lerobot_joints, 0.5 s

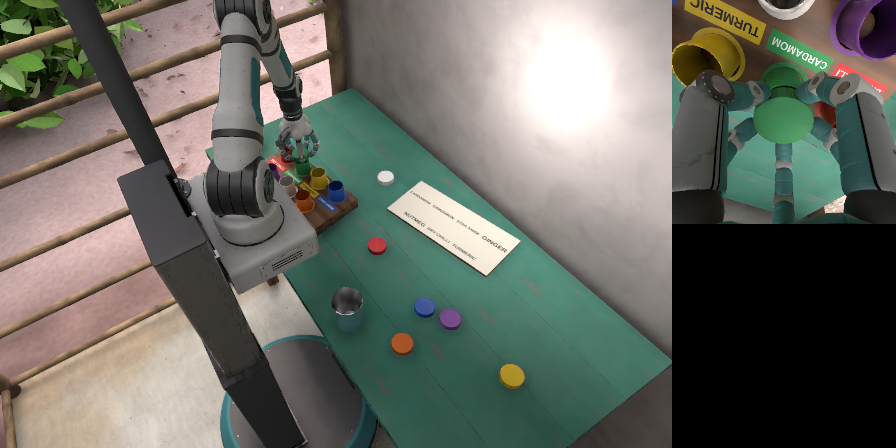R joints -54 44 106 0 30 -17, 359 413 116, 0 0 -100, 33 94 0, 49, tips 0 -32 146, 30 -10 146, 19 26 146, -20 27 146, -32 -10 146. Torso joints 890. Base. Camera -66 -694 1123, 28 59 -76, 86 -51 -9
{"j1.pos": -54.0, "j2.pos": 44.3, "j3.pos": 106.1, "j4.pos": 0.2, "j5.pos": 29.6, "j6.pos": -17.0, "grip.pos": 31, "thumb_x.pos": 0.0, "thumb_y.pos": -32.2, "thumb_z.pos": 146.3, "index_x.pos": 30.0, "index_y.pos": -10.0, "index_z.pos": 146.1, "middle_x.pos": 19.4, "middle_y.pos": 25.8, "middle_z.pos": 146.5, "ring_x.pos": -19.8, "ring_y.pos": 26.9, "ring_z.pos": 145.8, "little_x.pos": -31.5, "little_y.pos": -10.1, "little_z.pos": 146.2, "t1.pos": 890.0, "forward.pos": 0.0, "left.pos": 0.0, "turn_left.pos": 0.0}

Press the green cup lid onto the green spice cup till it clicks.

{"j1.pos": -54.0, "j2.pos": 48.4, "j3.pos": 104.7, "j4.pos": 0.2, "j5.pos": 26.9, "j6.pos": -17.0, "grip.pos": 22, "thumb_x.pos": 0.0, "thumb_y.pos": -16.4, "thumb_z.pos": 139.4, "index_x.pos": 8.9, "index_y.pos": -3.7, "index_z.pos": 135.3, "middle_x.pos": 6.6, "middle_y.pos": 6.0, "middle_z.pos": 135.9, "ring_x.pos": -7.0, "ring_y.pos": 8.4, "ring_z.pos": 136.0, "little_x.pos": -9.1, "little_y.pos": -2.6, "little_z.pos": 135.7, "t1.pos": 890.0, "forward.pos": 0.0, "left.pos": -0.1, "turn_left.pos": 0.0}
